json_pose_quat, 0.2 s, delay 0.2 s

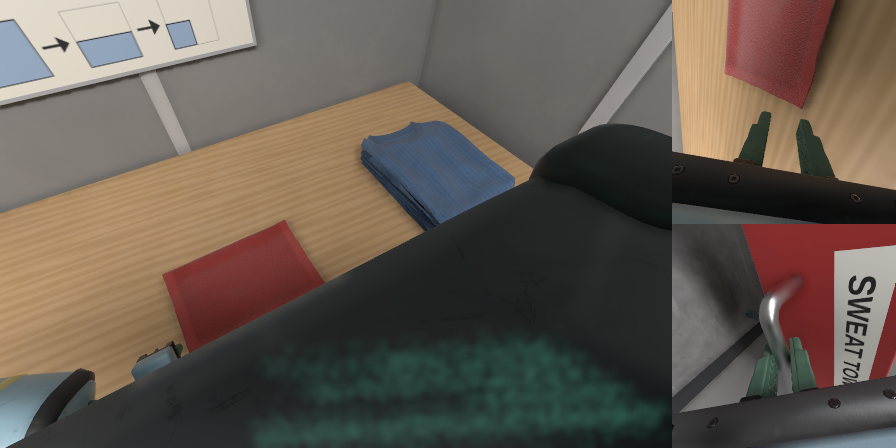R -134 -526 678, 75 -26 -60, 63 0 78, 14. L 332 115 880, 66 0 -75, -75 0 -66, 30. Base. Head -30 52. Camera 79 -36 1434, 53 -31 -79, -50 -87 0
{"right": {"position": [-0.134, -0.526, 0.678], "rotation": [0.387, 0.672, 0.592, 0.220], "gripper": 0.014}, "left": {"position": [0.332, 0.115, 0.880], "rotation": [0.250, -0.662, 0.661, -0.251], "gripper": 0.030}, "base": [0.000, 0.000, 0.000], "head": [-0.523, 0.908]}

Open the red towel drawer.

{"right": {"position": [-0.137, -0.527, 0.676], "rotation": [0.380, 0.678, 0.592, 0.214], "gripper": 0.009}, "left": {"position": [0.331, 0.115, 0.880], "rotation": [0.251, -0.661, 0.661, -0.251]}, "head": [-0.522, 0.907]}
